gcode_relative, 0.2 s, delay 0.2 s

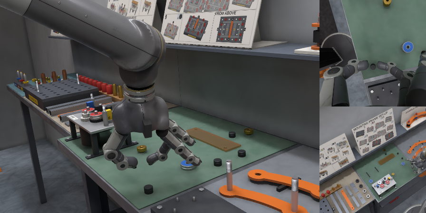R 399 -266 59, 19 24 -95, 79 -61 0, 20, tips 0 -22 158, 30 124 157, 0 21 161, -30 116 165. Base. Camera -132 -750 388, 76 60 -27, 60 -80 -9

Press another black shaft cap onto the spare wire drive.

G91 G1 X-4.0 Y-5.1 Z-3.4 A-0.1 B-0.1 C0.6 S20.0
M100 (ring) 0.0 1.4 -0.8
